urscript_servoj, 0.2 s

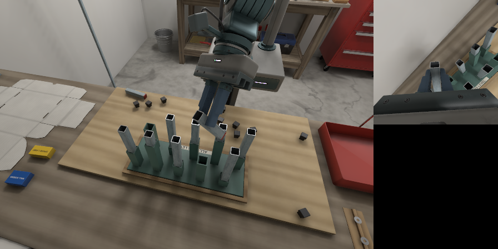R joints -16 14 -20 113 -21 10 61, 641 -49 296, 69 -17 -71, -55 -75 -36, 19. Torso joints 570. Base. Camera 873 -30 559, -61 -16 -77, -24 97 -1
servoj([-0.2758, 0.2440, -0.3510, 1.9767, -0.3580, 0.1744, 1.0716])
rq_move(210)
set_torso([0.570])
set_base([0.000, 0.000, 0.0000])

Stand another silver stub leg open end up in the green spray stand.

servoj([-0.2395, 0.2168, -0.4340, 2.0991, -0.4890, -0.0834, 0.9597])
rq_move(255)
set_base([0.000, 0.000, 0.0003])
